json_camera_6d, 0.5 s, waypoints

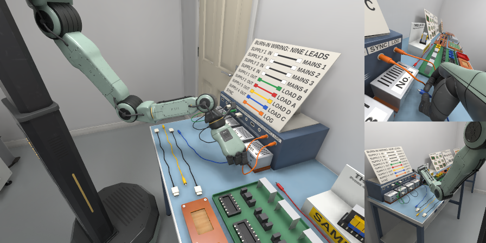R 221 155 699, 32 75 58, 30 50 -81, 0, tips 22 44 128, 25 66 131, 8 54 76, -14 52 67. Base. Camera 547, -4 -85 -53
{"arm": {"position": [0.221, 0.155, 0.699], "rotation": [0.901, -0.430, 0.063, 0.297, 0.504, -0.811], "gripper": 0.000, "thumb": [0.022, 0.044, 0.128], "index": [0.025, 0.066, 0.131], "middle": [0.008, 0.054, 0.076], "ring": [-0.014, 0.052, 0.067]}, "base": [0.000, 0.000, 0.000]}

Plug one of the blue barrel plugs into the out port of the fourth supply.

{"arm": {"position": [0.228, 0.167, 0.682], "rotation": [0.899, -0.434, 0.055, 0.291, 0.500, -0.816], "gripper": 0.000, "thumb": [0.025, 0.062, 0.118], "index": [0.029, 0.048, 0.119], "middle": [0.008, 0.055, 0.075], "ring": [-0.014, 0.053, 0.066]}, "base": [0.000, 0.000, 0.000]}
